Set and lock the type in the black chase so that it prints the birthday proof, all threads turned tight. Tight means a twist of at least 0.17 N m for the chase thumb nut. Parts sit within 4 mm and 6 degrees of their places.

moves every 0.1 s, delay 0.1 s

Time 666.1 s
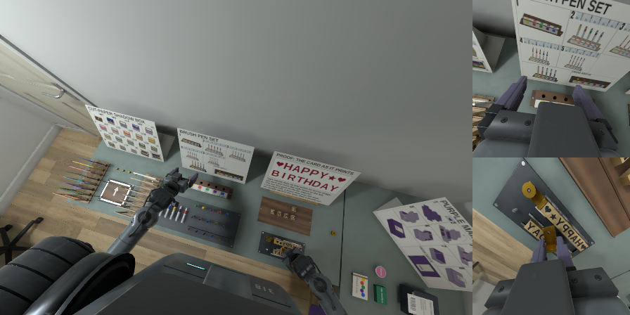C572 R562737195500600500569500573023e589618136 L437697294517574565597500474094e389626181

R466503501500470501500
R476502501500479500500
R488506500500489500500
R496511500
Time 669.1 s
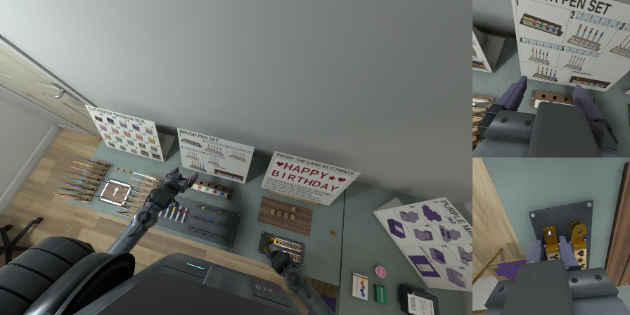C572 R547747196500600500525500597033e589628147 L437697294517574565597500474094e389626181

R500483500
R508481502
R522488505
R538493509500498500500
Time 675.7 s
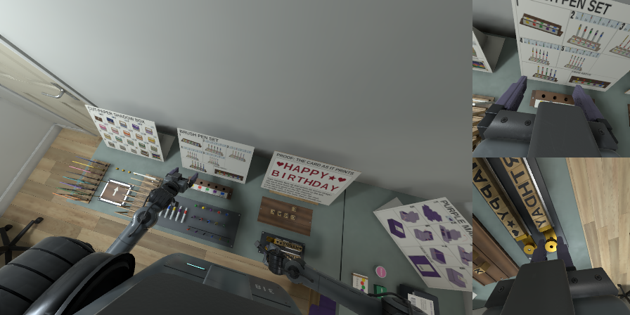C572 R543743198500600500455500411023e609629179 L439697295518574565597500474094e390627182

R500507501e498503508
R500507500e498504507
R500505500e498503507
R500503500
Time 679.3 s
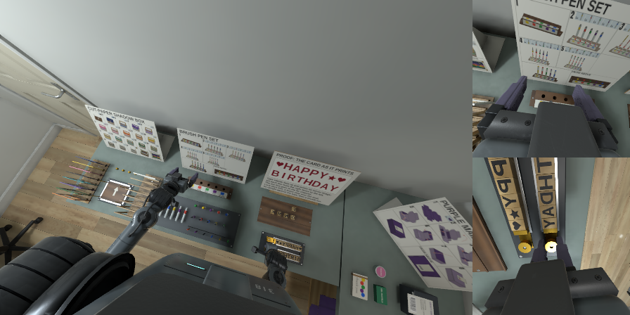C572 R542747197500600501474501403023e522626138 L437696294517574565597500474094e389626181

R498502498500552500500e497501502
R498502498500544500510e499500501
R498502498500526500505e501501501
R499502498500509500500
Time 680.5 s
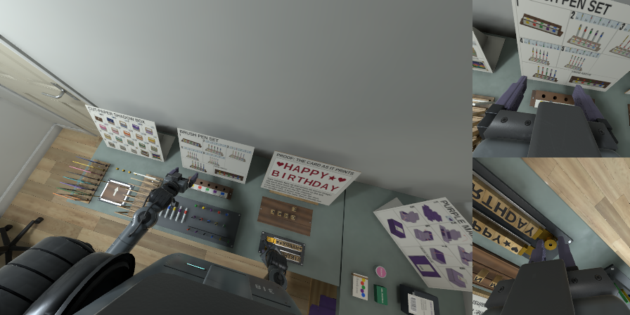C572 R541745197500600501420501441028e530625134 L437696294517574565597500474094e389626181

R500500501500445501500
R501500500500444501500
R500500501500444501500e558504509
R500500500500445500500
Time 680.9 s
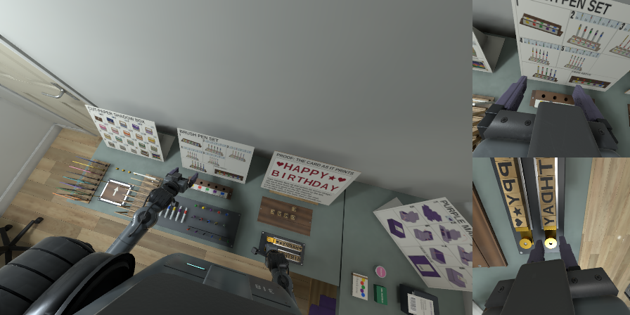C572 R541744197500600500487500401032e555627132 L437696294517574565597500474094e389626181

R501500500500445500500
R500500500499445501500
R500500501499445501500e543502526
R500500501500445501500
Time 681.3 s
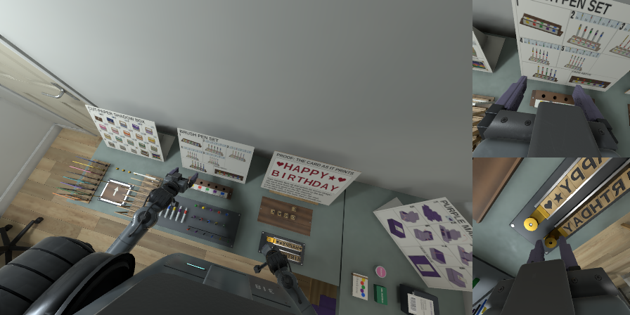C572 R541743197500600500575500433033e577628140 L437696294517574565597500474094e389626181

R500500500500445500500
R499500500500445500500
R500500501500444501500
R501500501499444500500
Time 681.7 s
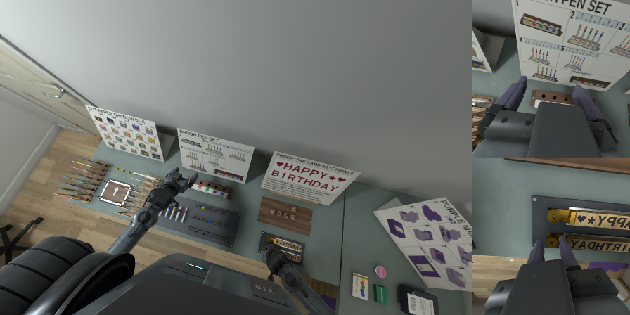C572 R541744197501600500600499502033e593629152 L437697294517574565597500474094e389626181

R500500500499445500500
R499500500500445501500
R500500500500445500500
R500500500500445500500
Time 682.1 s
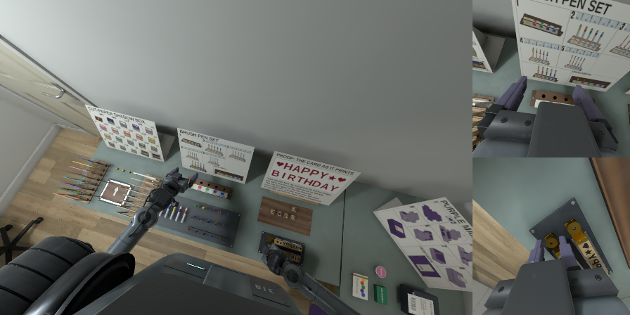C572 R541744197500600500564500577033e602629165 L437697294517574565597500474094e389626181

R499500501499445500500e511500530
R500500500499444500500
R500501501500444500500
R500500500500445500500
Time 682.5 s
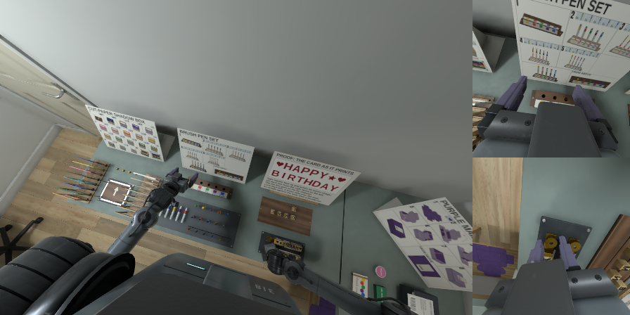C572 R541744197500600500473500596033e606629177 L437697294517574565597500474094e389626181

R500500500500445500500
R500500500499445500500
R499500500499444500500
R499500501500444500500
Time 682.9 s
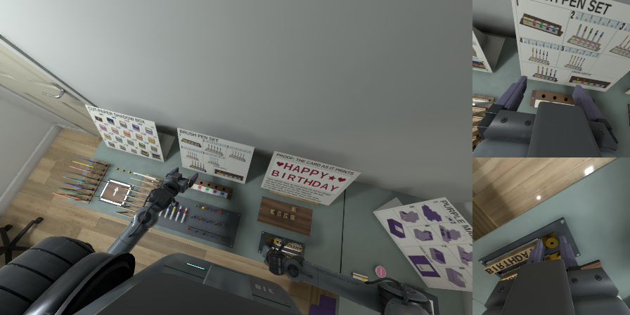C572 R542744197500600500415500553033e608628190 L437697294517574565597500474094e389626181

R500500500500445500500
R500500500499445500500
R500500500499444500500e495498531
R500501501500445500500e497499518
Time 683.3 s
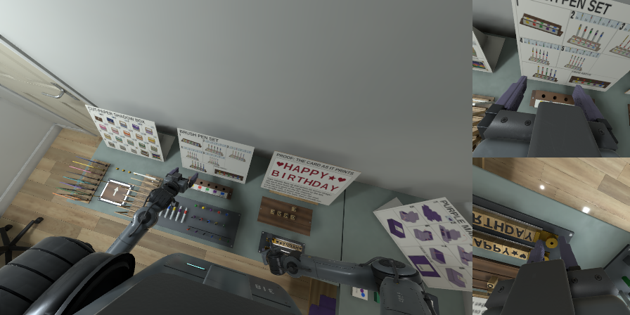C572 R541744197500600500404500471033e608628204 L437697294517574565597500474094e389626181

R500504500500451500500e497502506
R500508498499459500500e494503507
R499508500500476500500e493503508
R499506501500492500483
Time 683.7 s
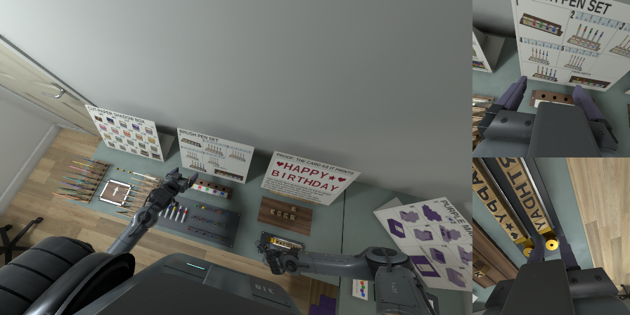C572 R543746197500600500460500409033e607628210 L439697294518574565597500474094e390627182

hold
hold
hold
hold
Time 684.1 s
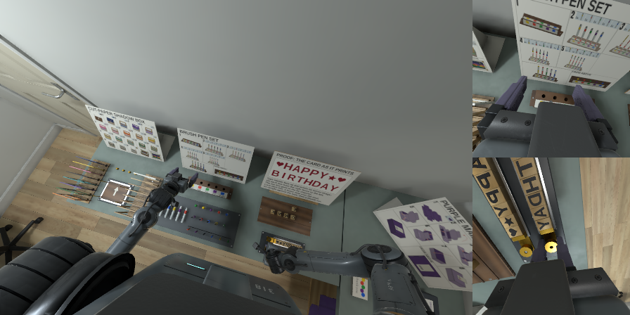C572 R541747197500600500467500406023e604629211 L437697294517574565597500474094e389626181

hold
hold
R500500501500500500490
hold
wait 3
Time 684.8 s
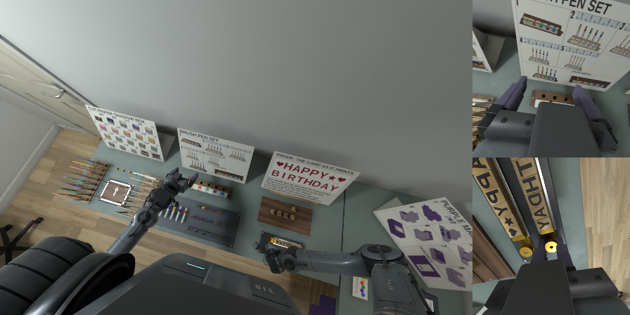C572 R541747197500600500467500406023e604629211 L437697294517574565597500474094e389626181

hold
R500500501500518500500
R500500501500537500500
R500500500501549500500
R500500500501555500500
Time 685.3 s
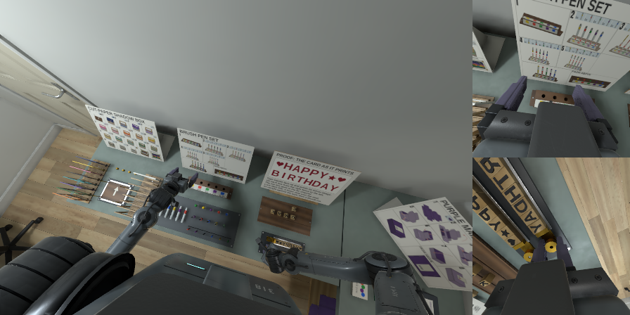C572 R541747197500600500435500424023e605629206 L437697294517574565597500474094e389626181

R500500500500556500500
R500500500500556500500
R500500500500557500500
R500500500500557500500
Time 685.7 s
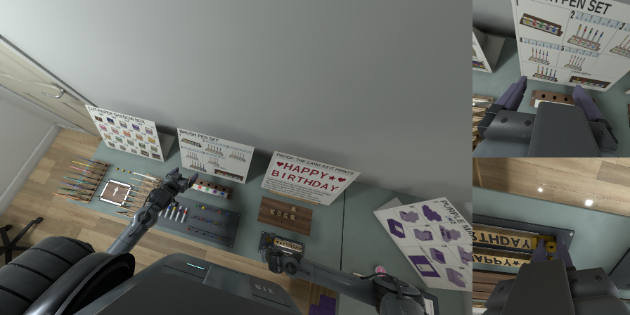C572 R541747197500600500400500501023e607630191 L437697294517574565597500474094e389626181

R500500500500556500500
R500500500500556500500
R500500500500557500500
R500500500500557500500
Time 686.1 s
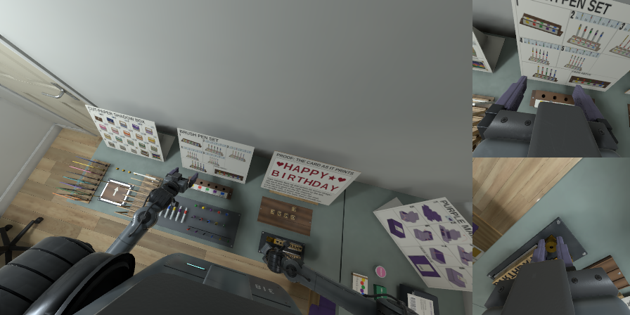C572 R541747197500600500436500577023e605630177 L437697294517574565597500474094e389626181

R500500500500556499500
R500500500500556499500
R500500500500557500500
R500500500500557500500
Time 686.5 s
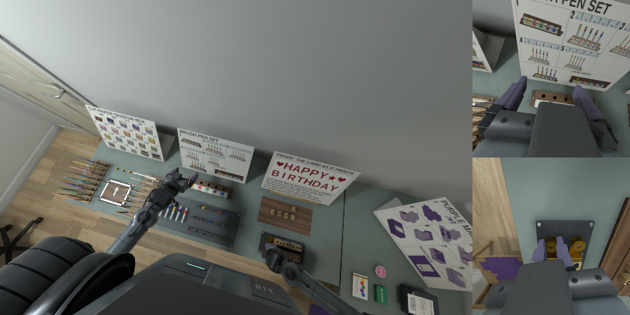C572 R541747197500600500518500598023e599630165 L437697294517574565597500474094e389626181

R500500500500556500500
R499500500500557500500
R499500500500557499500
R500500500500556500500
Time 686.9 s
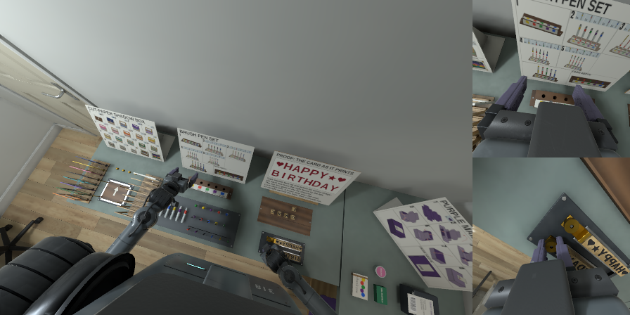C572 R541747197500600500587500549023e590630152 L437697294517574565597500474094e389626181

R500500500500556500500
R500500500500556499500
R500500500500557500500
R500500500500557500500e452497482
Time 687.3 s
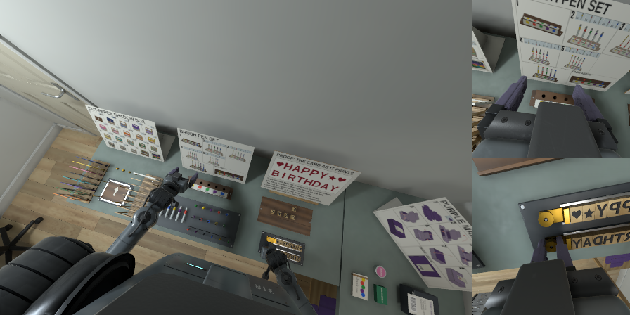C572 R541747197500600500597500476023e573630140 L437697294517574565597500474094e389626181

R500500499500556499500
R500500499500556499500
R500500499500556500500
R500500499500556500500e443496503
